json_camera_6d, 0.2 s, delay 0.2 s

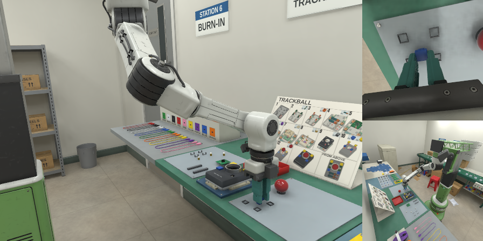R 244 233 794, 5 98 22, 86 -15 48, 20. Base. Camera 440, -5 -97 -22
{"arm": {"position": [0.244, 0.233, 0.794], "rotation": [-0.500, -0.161, 0.851, 0.865, -0.153, 0.479], "gripper": 0.020}, "base": [0.000, 0.000, 0.000]}

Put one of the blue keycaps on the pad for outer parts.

{"arm": {"position": [0.244, 0.235, 0.795], "rotation": [-0.499, -0.161, 0.851, 0.865, -0.153, 0.478], "gripper": 0.035}, "base": [0.000, 0.000, 0.000]}
